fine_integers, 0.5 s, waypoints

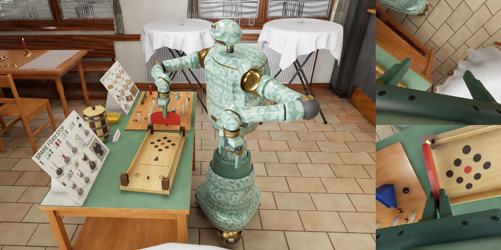R 398 -143 157, 0 0 -100, 59 81 0, 6. L 337 422 199, 0 0 -100, 0 100 0, 110. Base. Camera 933 1218 942, -39 -77 -51, -89 46 -2
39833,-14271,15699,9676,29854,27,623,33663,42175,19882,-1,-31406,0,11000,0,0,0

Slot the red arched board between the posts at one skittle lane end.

39792,-14403,13889,9654,29856,28,0,33658,42175,19873,1,-31409,0,11000,-14,-20,1
